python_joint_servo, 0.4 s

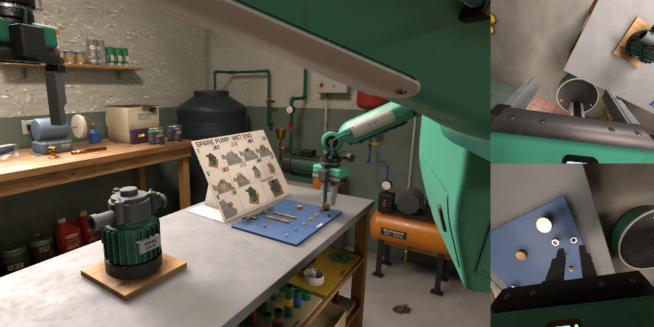R joints 71 101 -97 104 -92 63 -57, 351 -647 887, 1 1 -100, -87 50 -1, 24. L joints 114 33 -99 80 -71 97 -133, 657 192 1225, 0 0 -100, 0 -100 0, 110. Torso joints 685. Base. Camera 229 518 1265, 33 -92 -21, -94 -34 -1
right.servo_j([1.234, 1.770, -1.697, 1.820, -1.613, 1.094, -0.998])
right.gripper.move(0.024)
left.servo_j([1.986, 0.567, -1.733, 1.394, -1.239, 1.696, -2.322])
left.gripper.move(0.110)
torso.move(0.685)
base.move(0.000, 0.000, 0.000)

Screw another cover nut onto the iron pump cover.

right.servo_j([1.221, 1.769, -1.709, 1.806, -1.614, 1.074, -1.056])
left.servo_j([1.987, 0.568, -1.733, 1.395, -1.239, 1.696, -2.321])
